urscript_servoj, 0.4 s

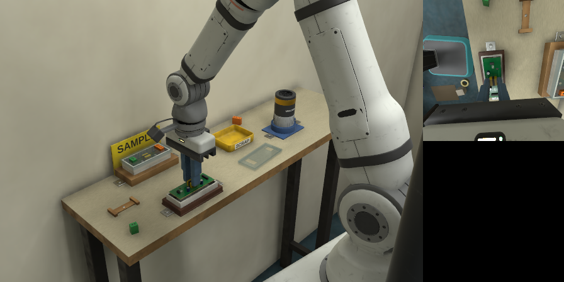R joints -11 21 123 0 36 -87, 479 85 57, 0 0 -100, 99 15 0, 16. Torso joints 429. Base. Camera -256 561 654, 70 -51 -50, -59 -81 -1
servoj([-0.2004, 0.3730, 2.1425, -0.0036, 0.6289, -1.5189])
rq_move(218)
set_torso([0.429])
set_base([0.000, 0.000, 0.0000])

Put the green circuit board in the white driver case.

servoj([-0.2004, 0.3852, 2.1451, -0.0036, 0.6144, -1.5187])
rq_move(236)
set_base([0.000, 0.000, 0.0001])
